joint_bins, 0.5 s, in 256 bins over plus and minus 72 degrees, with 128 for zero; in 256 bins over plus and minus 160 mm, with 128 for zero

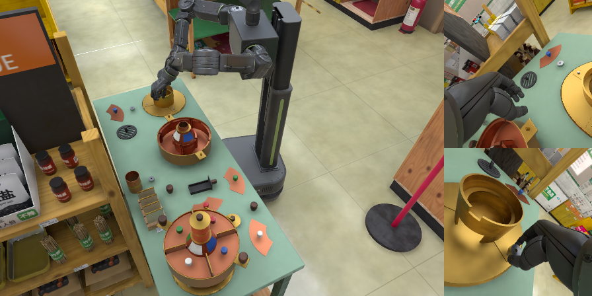R joints 88 47 -117 120 32 -58 87, 480 -139 43, 1 -1 -100, 98 18 0, 11, tips 13 23 104, 13 54 106, 5 38 53, -8 35 47, -18 36 42. L joints 121 32 -129 120 63 -65 107, 506 120 174, 0 0 -100, -98 -20 0, 16, tips 13 -25 105, 20 -54 105, 5 -53 105, -9 -34 56, -18 -33 50. Torso joints 666. Base. Camera 453 1388 1170, -13 -66 -74, -98 18 1

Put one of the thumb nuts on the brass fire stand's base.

125 127 128 126 125 128 129 0 128 128 128 128 128 128 128 128 128 128 128 128 128 128 128 128 128 128 128 128 128 128 51 128 128 128 128 128 128 128 128 128 128 128 128 128 128 128 128 128 128 128
